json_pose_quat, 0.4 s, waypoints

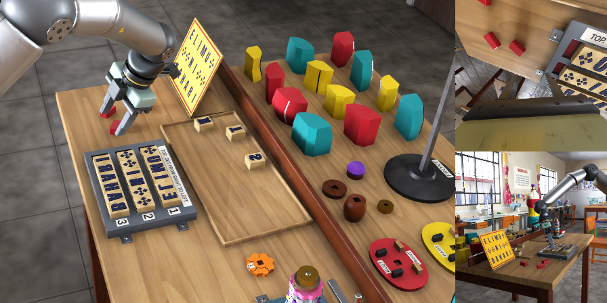R 458 307 857, -39 21 -90, 29 -90 -33, 56. Base. Camera 277 -789 1643, 30 73 -62, 94 -34 5
{"arm": {"position": [0.458, 0.307, 0.857], "rotation": [0.140, -0.958, -0.176, 0.178], "gripper": 0.056}, "base": [0.000, 0.000, 0.000]}

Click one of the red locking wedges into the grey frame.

{"arm": {"position": [0.478, 0.342, 0.856], "rotation": [0.125, -0.939, 0.099, 0.306]}}
